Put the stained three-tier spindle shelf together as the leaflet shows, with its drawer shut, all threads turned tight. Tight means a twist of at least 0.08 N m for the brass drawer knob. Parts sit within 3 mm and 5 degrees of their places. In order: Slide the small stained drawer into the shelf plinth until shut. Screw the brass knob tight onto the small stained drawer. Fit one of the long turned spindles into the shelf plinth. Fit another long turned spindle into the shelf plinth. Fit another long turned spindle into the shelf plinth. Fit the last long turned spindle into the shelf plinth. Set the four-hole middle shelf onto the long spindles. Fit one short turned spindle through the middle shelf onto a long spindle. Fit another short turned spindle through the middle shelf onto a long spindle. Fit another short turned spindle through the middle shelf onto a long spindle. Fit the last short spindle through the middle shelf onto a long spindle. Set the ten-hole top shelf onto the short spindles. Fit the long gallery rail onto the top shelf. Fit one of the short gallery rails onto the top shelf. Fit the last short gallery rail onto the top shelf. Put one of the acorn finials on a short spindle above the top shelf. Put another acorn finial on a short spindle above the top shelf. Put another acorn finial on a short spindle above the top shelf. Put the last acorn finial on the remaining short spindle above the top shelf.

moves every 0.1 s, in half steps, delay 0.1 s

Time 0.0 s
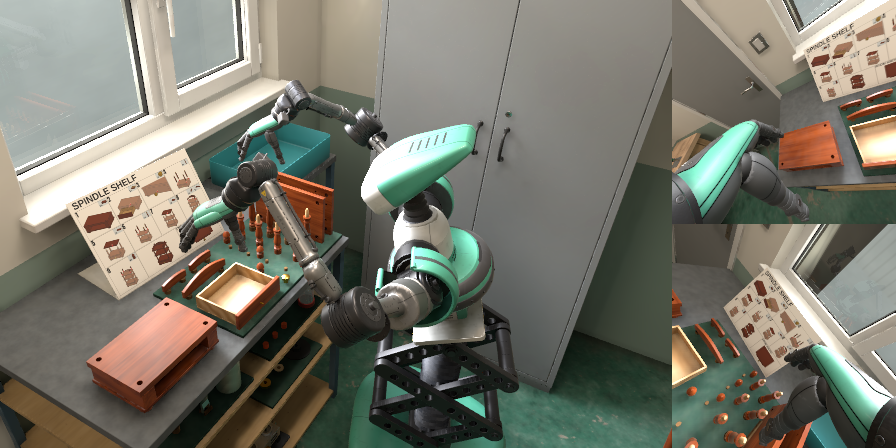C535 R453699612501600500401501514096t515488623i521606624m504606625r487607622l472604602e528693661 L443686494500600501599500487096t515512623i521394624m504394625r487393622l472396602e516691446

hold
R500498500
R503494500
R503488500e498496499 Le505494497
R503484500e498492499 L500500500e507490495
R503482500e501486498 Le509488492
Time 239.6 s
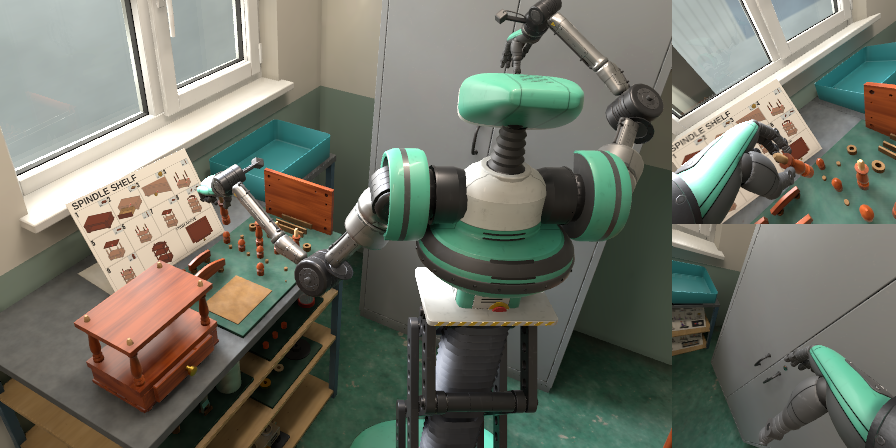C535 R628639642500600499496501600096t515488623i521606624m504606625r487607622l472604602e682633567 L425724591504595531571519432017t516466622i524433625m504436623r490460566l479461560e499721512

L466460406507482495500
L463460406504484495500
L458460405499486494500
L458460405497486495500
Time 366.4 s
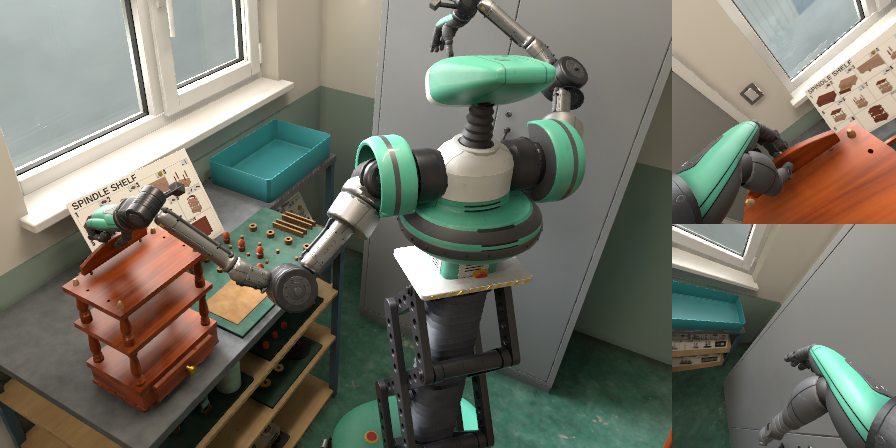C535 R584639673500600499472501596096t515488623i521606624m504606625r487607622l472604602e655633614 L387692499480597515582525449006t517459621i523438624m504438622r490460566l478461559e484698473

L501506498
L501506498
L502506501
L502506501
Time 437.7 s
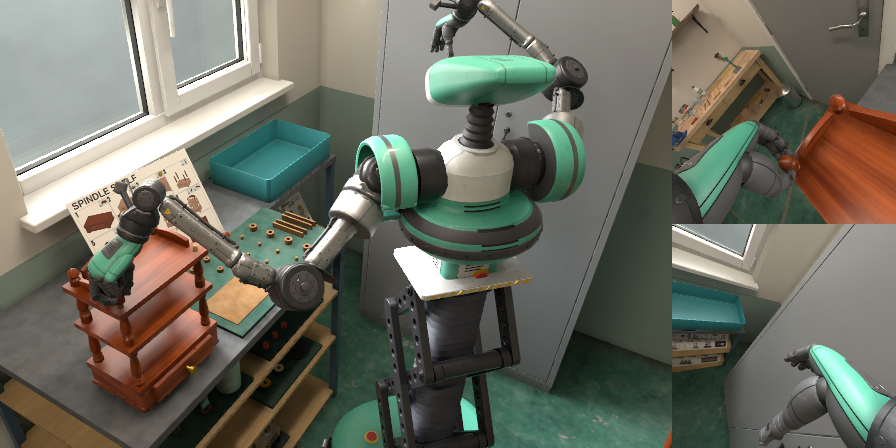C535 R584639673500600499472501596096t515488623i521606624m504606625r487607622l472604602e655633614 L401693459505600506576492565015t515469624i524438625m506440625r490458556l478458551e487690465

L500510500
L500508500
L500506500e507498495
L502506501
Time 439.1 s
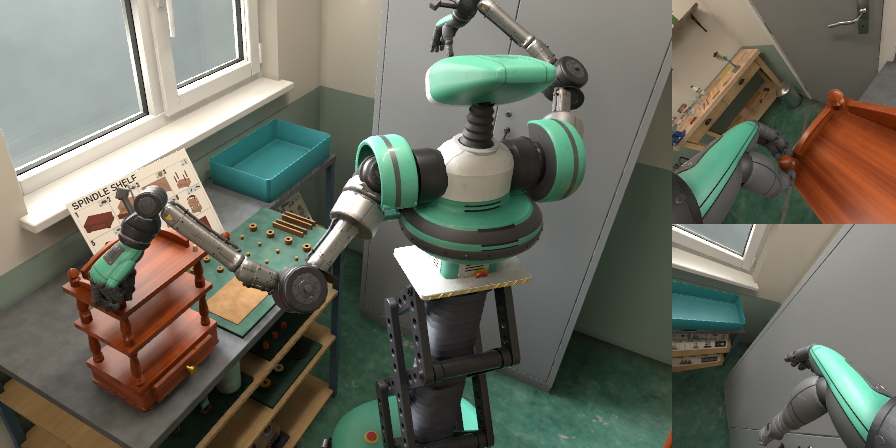C535 R584639674500600499472501596096t515488623i521606624m504606625r487607622l472604602e655633614 L401696459505600506576492565015t515469624i524438625m506441625r490458556l478458551e489691464

L500498500t500497500i500502500m500501500
Lt500501500i501500500m500499500
L500498500i500499500
L500496500t500502500i499498500m500498500
Lt500502500i499498500m500498500
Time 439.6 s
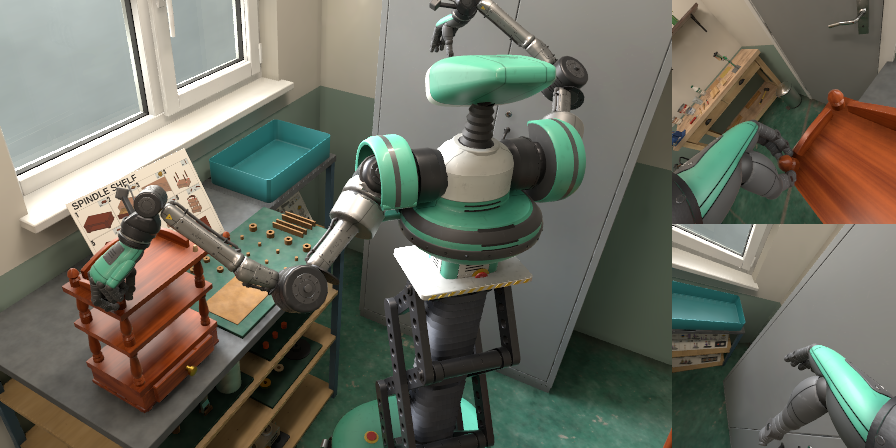C535 R584639673500600499472501596096t515488623i521606624m504606625r487607622l472604602e655633614 L401696459505600506576492565018t515470624i524436625m506439625r490458556l478458551e489691465

L500496500t500503500i500497500m500496500
Lt500506500i500493500m500491500r500502503l500501501
L500496500i500495500r500502506l501502505
L500488500i500497500m500494500r500502506l500502504
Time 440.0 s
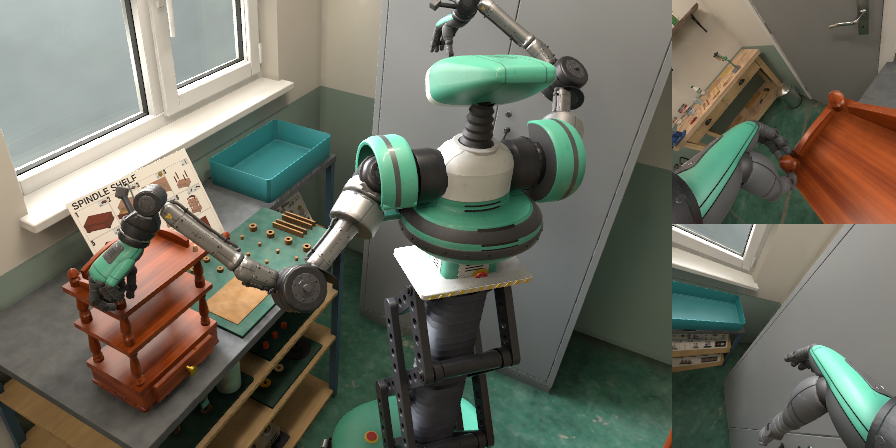C535 R584639673500600499472501596096t515488623i521606624m504606625r487607622l472604602e655633614 L401695459505600506576492565031t515476624i524430625m506431625r490459559l478459552e489691465

L500476500t500502500i500499500r500500503l501502504
L500456500r500500502l500501504
L500438503r500500502
L502432514502504504500r500500502l500500503
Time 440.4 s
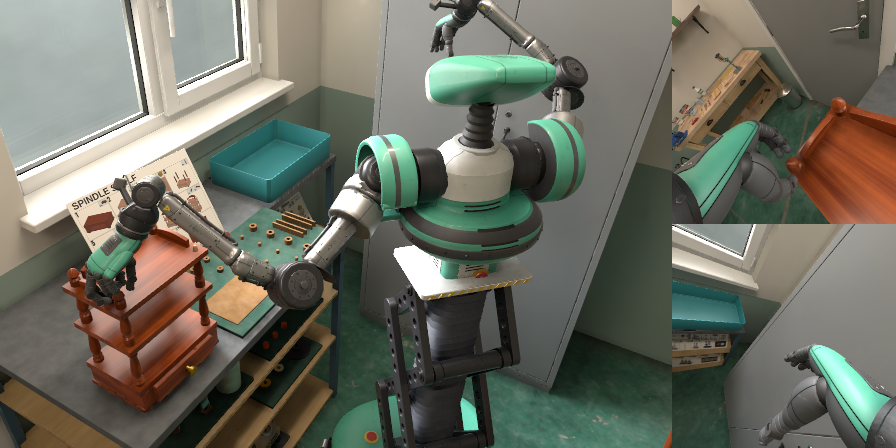C535 R584639673500600499472501596096t515488623i521606624m504606625r487607622l472604602e655633614 L401687459505600506576492565034t514477624i524429625m506429625r490460563l478461558e485687465

L503438525504510508500r500500502
L506456543506516515500r500500502
L508474560508520519500
L509488572510522523500e516534505
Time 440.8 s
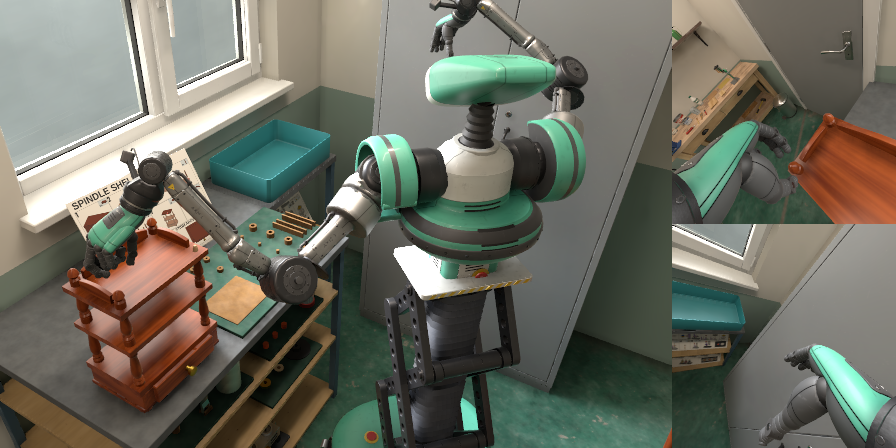C535 R584639673500600499472501596096t515488623i521606624m504606625r487607622l472604602e655633614 L401678465498600509581497558034t514478624i524429625m506428625r490460566l478461560e483686466

L509494579511526524500e522540508
L512496581511528524500
L512498584510528526500
L514502585510528526500
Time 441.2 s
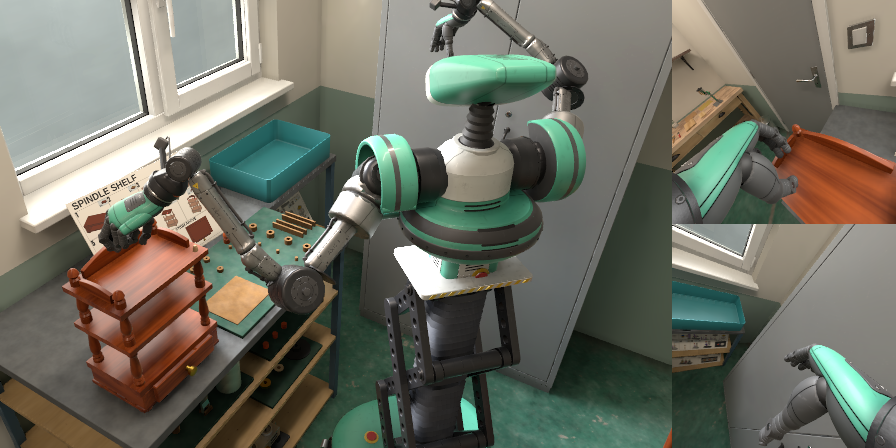C535 R584639673500600499472501596096t515488623i521606624m504606625r487607622l472604602e655633614 L403676484481596519591510541034t514478624i524429625m506428625r490460566l478461560e488696469

L517504588511530524500
L520506590510530523500
L520508593507530523500e530542517
L522510597507530523500e533538516
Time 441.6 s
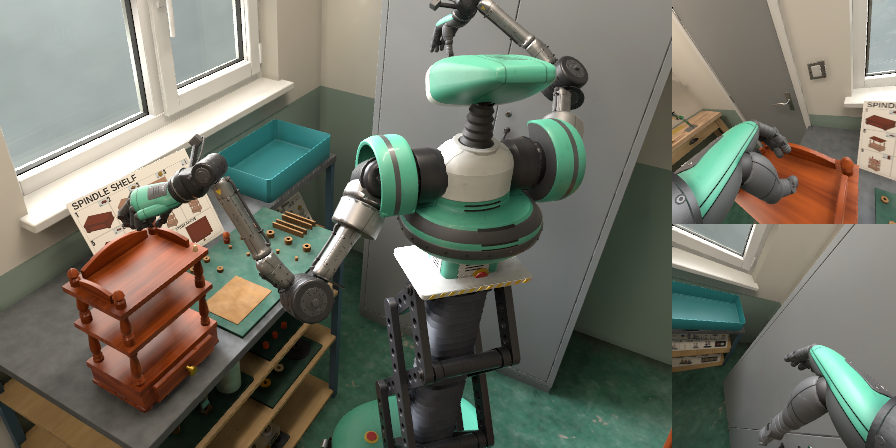C535 R584639673500600499472501596096t515488623i521606624m504606625r487607622l472604602e655633614 L406677501471591528594523525034t514478624i524429625m506428625r490460566l478461560e492703472

L524514598507532521500
L524518598503530518500
L524526598500528516500
L521534599498526512500
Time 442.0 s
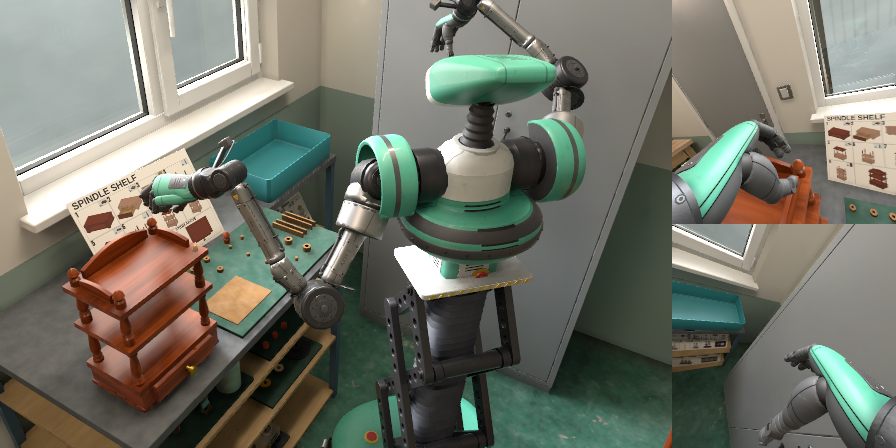C535 R584639673500600499472501596096t515488623i521606624m504606625r487607622l472604602e655633614 L411680521465586537593536506034t514478624i524429625m506428625r490460566l478461560e499711476

L518540596497522507500
L514546594494520501500e501504506
L512552594491518498500e490498502
L509558592488514496500
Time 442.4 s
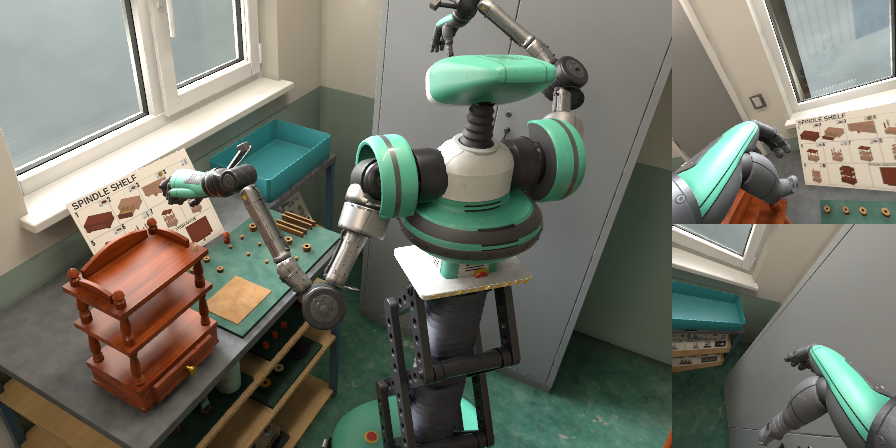C535 R584639674500600499472501596096t515488623i521606624m504606625r487607622l472604602e655633614 L415688541468586540591539490034t514478624i524429625m506428625r490460566l478461560e501714478

L507564590486512492500
L507566590485510490500
L504568591485510490500
L504568591485510490500
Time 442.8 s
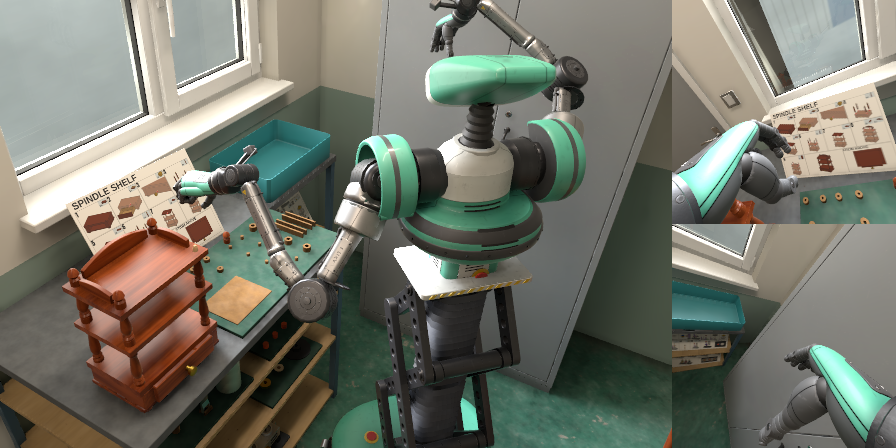C535 R584639673500600499472501596096t515488623i521606624m504606625r487607622l472604602e655633614 L417702560475591533592533478034t514478624i524429625m506428625r490460566l478461560e496713481

L505568589485510490500
L505568589485510490500e450482537
L504570591485510490500e448480543
L504568591485510490500
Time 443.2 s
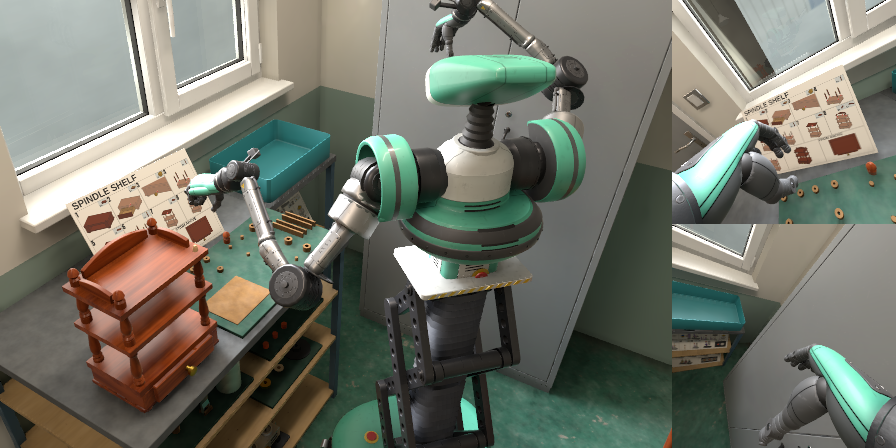C535 R584639673500600499472501596096t515488623i521606624m504606625r487607622l472604602e655633614 L419719581485596522592522467034t514478624i524429625m506428625r490460566l478461560e483709490

L504568591485510490500
L504568591485510490500
L504568591485510490500
L505570586486510492500
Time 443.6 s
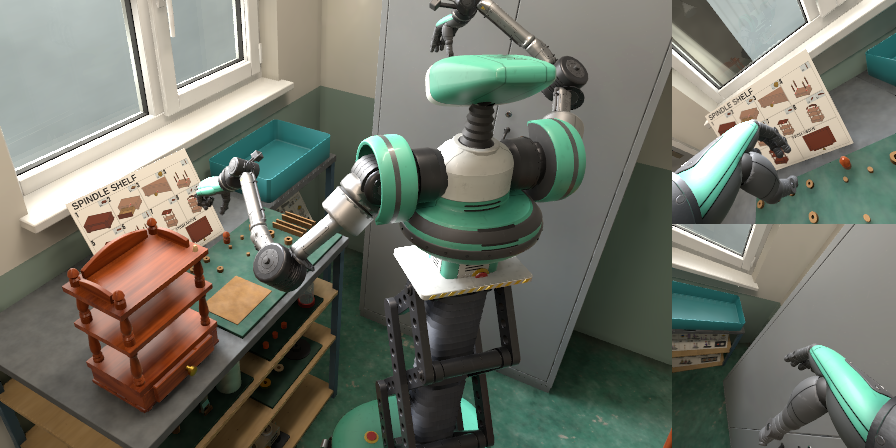C535 R584639674500600499472501596096t515488623i521606624m504606625r487607622l472604602e655633614 L420732597492599512591512460034t514478624i524429625m506428625r490460566l478461560e476707501

L505570583489510491500
L505574571491508492500
L504574559492506494500
L503572544494506495500
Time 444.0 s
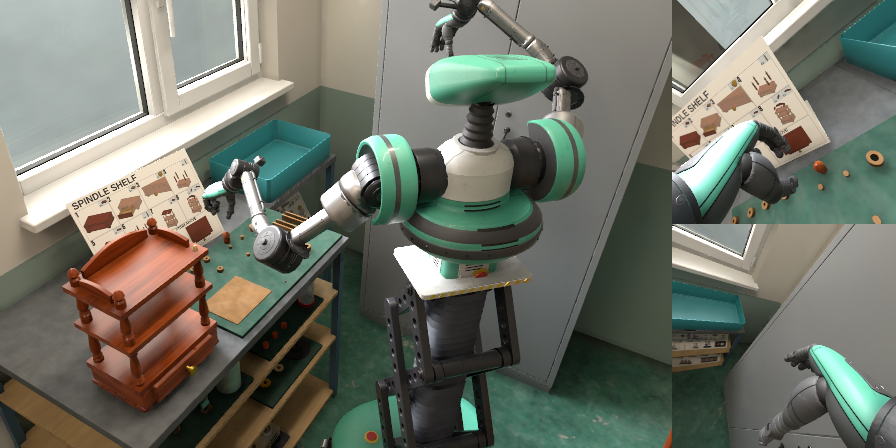C535 R584639674500600499472501596096t515488623i521606624m504606625r487607622l472604602e655633614 L421749614499600502588502453034t514478624i524429625m506428625r490460566l478461560e475708521

L503566531497504497500
L503550515
L502532507
L502514501500500500500
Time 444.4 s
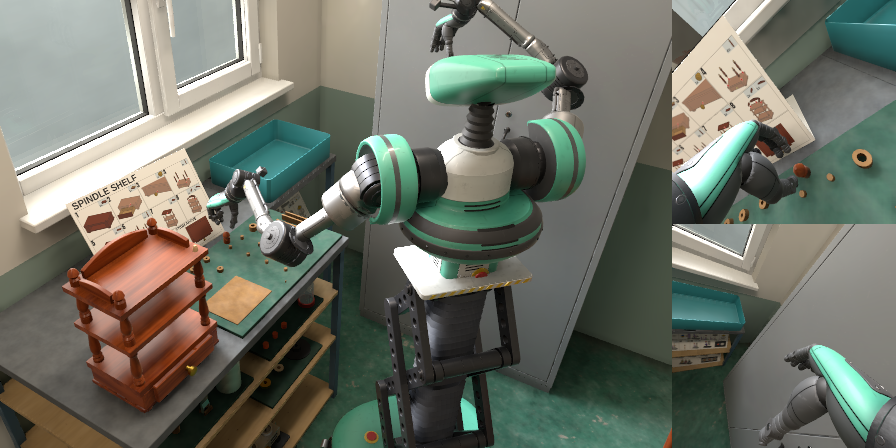C535 R584639674500600499472501596096t515488623i521606624m504606625r487607622l472604602e655633614 L422759618500600500587500451034t514478624i524429625m506428625r490460566l478461560e477710527

L502506501
hold
hold
hold
hold
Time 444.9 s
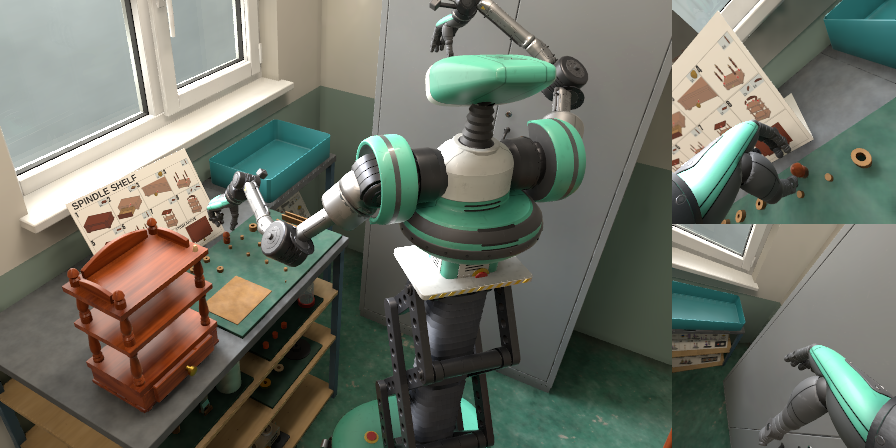C535 R584639674500600499472501596096t515488623i521606624m504606625r487607622l472604602e655633614 L422760618500600500587500451034t514478624i524429625m506428625r490460566l478461560e477710527

hold
L500510497
L497522495
L497538495
L497546497
L498542499
